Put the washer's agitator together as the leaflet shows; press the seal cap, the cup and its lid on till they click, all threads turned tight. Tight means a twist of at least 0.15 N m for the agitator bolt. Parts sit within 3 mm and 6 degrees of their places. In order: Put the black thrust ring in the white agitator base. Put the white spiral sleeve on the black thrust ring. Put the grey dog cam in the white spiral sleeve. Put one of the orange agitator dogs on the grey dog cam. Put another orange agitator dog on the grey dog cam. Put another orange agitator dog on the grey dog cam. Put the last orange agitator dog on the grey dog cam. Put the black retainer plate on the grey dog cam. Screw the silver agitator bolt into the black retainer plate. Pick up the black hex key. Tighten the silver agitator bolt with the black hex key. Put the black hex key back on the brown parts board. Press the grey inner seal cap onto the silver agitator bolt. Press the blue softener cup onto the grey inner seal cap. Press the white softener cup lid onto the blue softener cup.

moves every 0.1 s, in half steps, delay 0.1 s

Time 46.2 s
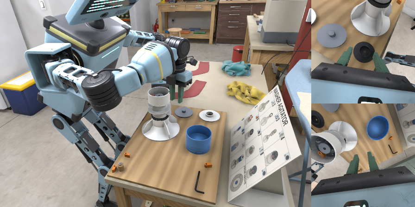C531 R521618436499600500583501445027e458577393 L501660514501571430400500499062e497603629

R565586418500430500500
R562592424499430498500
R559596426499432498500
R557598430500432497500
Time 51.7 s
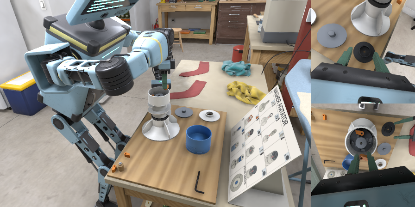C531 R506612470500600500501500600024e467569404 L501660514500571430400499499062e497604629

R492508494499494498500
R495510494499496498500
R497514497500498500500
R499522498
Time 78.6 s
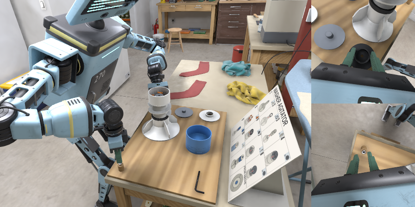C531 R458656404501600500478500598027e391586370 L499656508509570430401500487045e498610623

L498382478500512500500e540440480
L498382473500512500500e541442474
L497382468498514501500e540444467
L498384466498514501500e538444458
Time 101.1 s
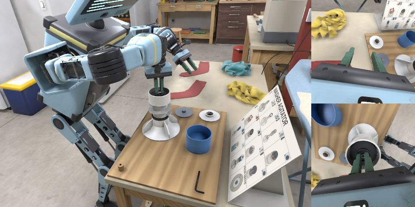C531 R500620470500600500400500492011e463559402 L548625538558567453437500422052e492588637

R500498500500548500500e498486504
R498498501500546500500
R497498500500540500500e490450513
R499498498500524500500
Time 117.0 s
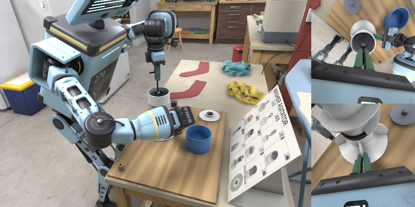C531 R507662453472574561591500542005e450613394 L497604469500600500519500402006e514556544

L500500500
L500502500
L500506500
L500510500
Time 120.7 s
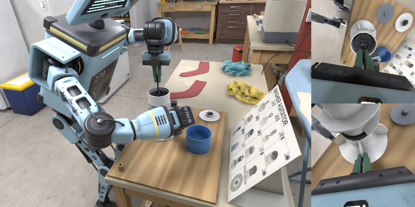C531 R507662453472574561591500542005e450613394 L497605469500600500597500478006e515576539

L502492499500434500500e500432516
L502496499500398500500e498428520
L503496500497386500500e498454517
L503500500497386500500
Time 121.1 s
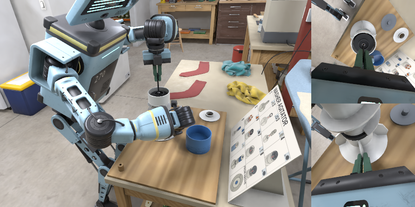C531 R507662453472574561591500542005e450613394 L497604469500600500595500532006e515563543

L503500500500386500500
L500500500501384502500e498482504
L500498500500384500500
L501500502500386500500
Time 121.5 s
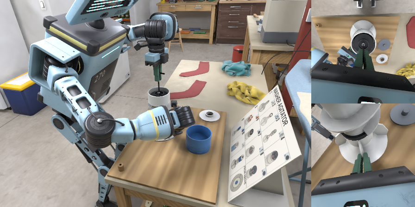C531 R507662453472574561591500542005e450612395 L497604469500600500535500594006e514559543

L501500502500386500500
L501498502499386498500e496478508
L498500501499386498500
L498500501498386501500
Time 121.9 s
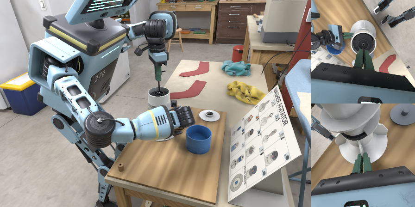C531 R507662453472574561591500542005e450613395 L498604469500600500451500587006e514555545

L498498501498386501500e494476505
L500498500500384500500
L498500501500384500500
L498500501500386500500
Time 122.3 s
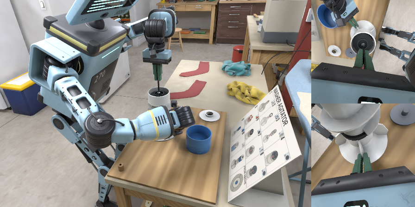C531 R507662453472574561591500542005e450613394 L497604469500600500401500517006e512551545

L500498500500386500500e488470504
L500500500500386500500
L499500498500386500500
L499500498500386500500
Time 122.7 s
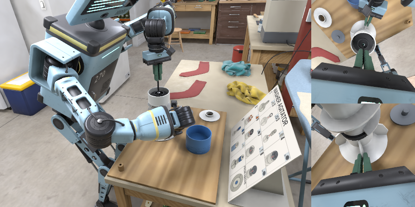C531 R507662453472574561591500542005e450613394 L497604470500600500424500435006e510545546

L499498498500384500500e482466500
L499498498500390500500
L499498498500404500500
L499500498500422500500
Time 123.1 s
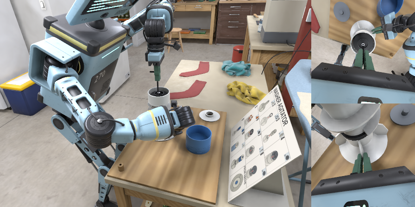C531 R507662453472574561591500542005e450613394 L497604469500600500498500400006e506538545

L500500500500448500500
L500500500500472500500
L500500500500488500500
hold
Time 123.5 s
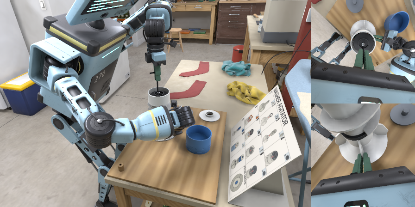C531 R507662453472574561591500542005e450613394 L497604469500600500532500405006e505536545

L500504500
L500508500
L500510500
L500508500
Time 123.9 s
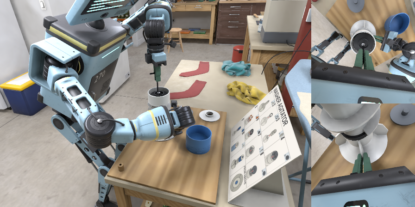C531 R507662453472574561591500542005e450613394 L497605469500600500532500405006e505537545

L500506500
hold
hold
L500500500500548500500
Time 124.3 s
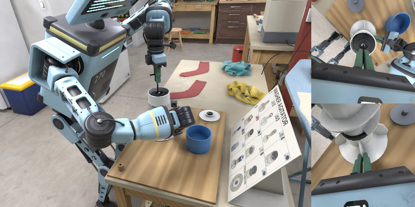C531 R507662453472574561591500542005e450613394 L497606469500600500532500405006e505537545

L500500500500596500500
L501502502500610500500e517526505
L501502502500610500500
L501502502500612500500
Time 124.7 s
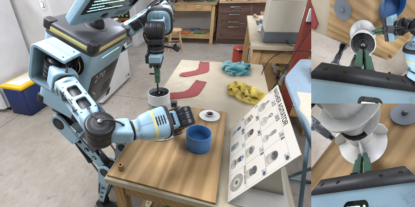C531 R507662453472574561591500542005e450613394 L497606469500600500466500406006e509543545

L501502502500612500500
L501502502500612500500
L501502502502612499500
L503502500502610499500e507518499
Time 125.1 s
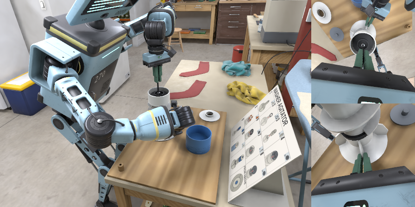C531 R507662453472574561591500542005e450613394 L497606470500600500406500465006e512550546

L502502499500610500500
L502504499500612500500
L502504499500612500500
L502504499500612500500
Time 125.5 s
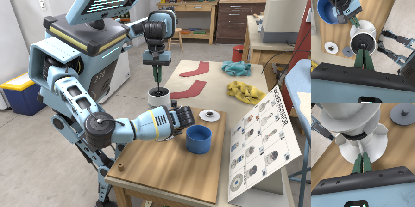C531 R507662453472574561591500542005e450613394 L497606469500600500412500547006e514554545

L502504499500612500500
L502504499500612500500
L499504498500612500500e503514497
L499504498500612500500
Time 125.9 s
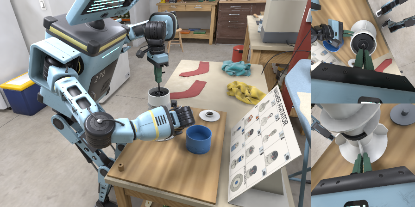C531 R507662453472574561591500542005e450613394 L498606469500600500478500598006e515559544

L499504498500612500500
L499504498502612499500
L499504498502612499500
L499504498501612502500
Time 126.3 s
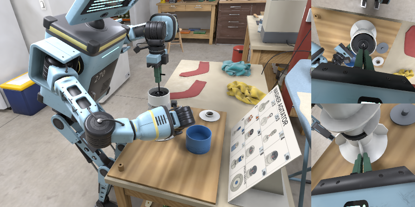C531 R507662453472574561591500542005e450613395 L497606469500600500559500581006e515562543

L497504500501612502500
L496504498500612500500
L497504500500604500500
L497496500500564500500
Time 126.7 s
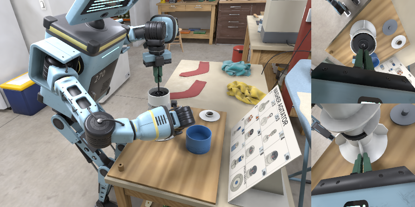C531 R507662453472574561591500542005e450613395 L497606469500600500600500509006e516566543

L497490500500514500500
L499490498500456500500e496480498
L500496500500408500500
L503498500500388500500
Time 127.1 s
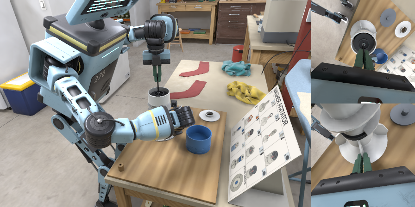C531 R507662453472574561591500542005e450613394 L497604469500600500599500516006e515563543

L503498500500386500500
L501500502500386500500
L501500502498386501500e498484507
L500500500498386501500
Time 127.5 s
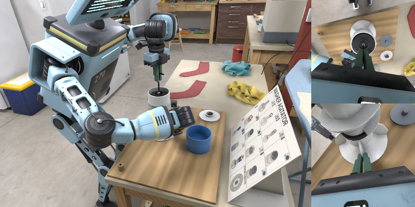C531 R507662453472574561591500542005e450613394 L498604469500600500542500591006e515560544

L500498500500386500500
L500498500500386500500
L500500503500384500500e495476507
L500500503500384500500
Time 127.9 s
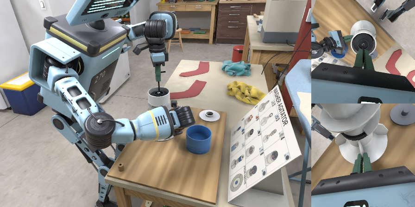C531 R507662453472574561591500542005e450613394 L497604469500600500467500594006e514556544

L500498503500386500500
L500500500500386500500
L500500500499386498500e491472505
L498500501499386498500
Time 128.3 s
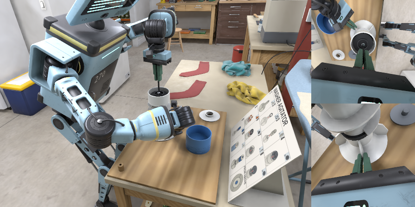C531 R507662453472574561591500542005e450613394 L497604469500600500406500535006e512551545

L498498501498386501500
L500498500498384501500
L499500498500384500500e484468500
L497500500500386500500
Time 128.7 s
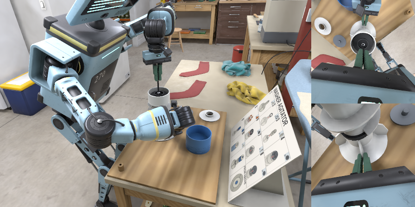C531 R507662453472574561591500542005e450613394 L497604470500600500414500450006e510545546

L499498498500386500500
L499498498500386500500
L499500498500388500500
L499500498498398501500e479468496
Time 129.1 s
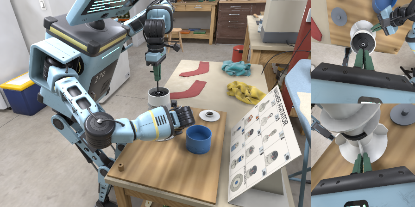C531 R507662453472574561591500542005e450613394 L497604469500600500483500401006e506539545

L499498498498412501500
L500498500500438500500
L500500500500462500500
L500500500500482500500
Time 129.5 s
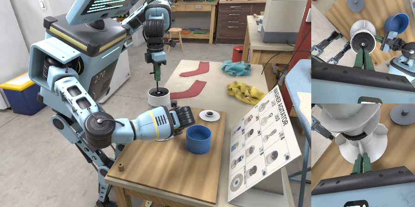C531 R507662453472574561591500542005e450613394 L497604469500600500540500408006e503534545

hold
L500502500
L500506500
L500510500
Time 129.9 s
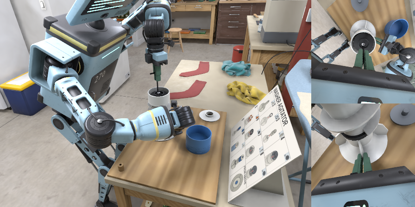C531 R507662453472574561591500542005e450613394 L497605469500600500544500410006e503534545

L499512498
hold
hold
L501502502500548500500
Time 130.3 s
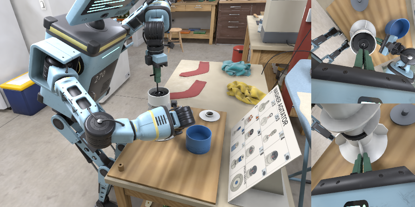C531 R507662453472574561591500542005e450613394 L497606469500600500544500410006e503535544

L501502502500596500500
L501502502500614500500
L501502502502614499500
L501502502502614499500
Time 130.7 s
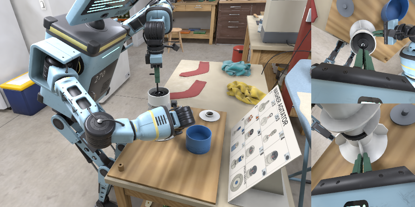C531 R507662453472574561591500542005e450613394 L497606469500600500467500406006e508542545

L501504502500614500500e515526503
L501504502500614500500
L503504500502614499500
L503504500502616499500
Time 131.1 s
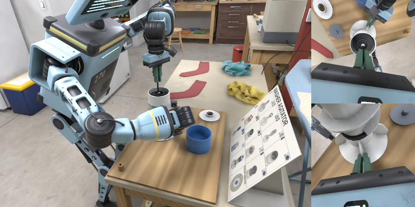C531 R507662453472574561591500542005e450613394 L497606469500600500411500455006e511547546

L503504500500616500500
L503504500500614500500
L502504499501614502500e507524496
L502504499501614502500
